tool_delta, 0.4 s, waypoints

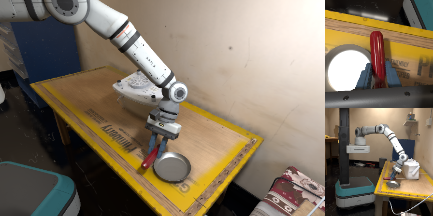R -5 483 490, -26 90 -36, -88 -6 48, 26. Base. Camera 528, 2 52 85, 100 -4 0

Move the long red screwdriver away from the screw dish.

R455412466543502433475 B500500500
